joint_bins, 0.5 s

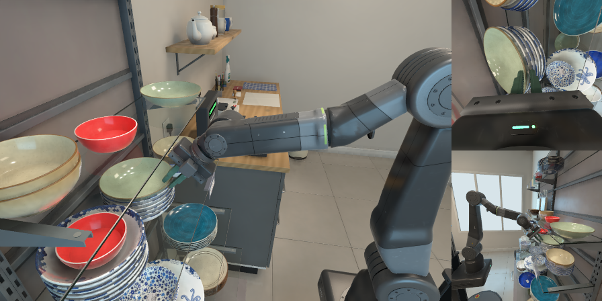R joints 5 18 86 6 33 82, 628 -99 116, 68 0 -73, -73 0 -68, 13. Torso joints 473. Camera 409 408 519, 12 -86 -50, -99 -15 2

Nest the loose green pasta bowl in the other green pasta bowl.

128 129 128 128 128 128 0 128
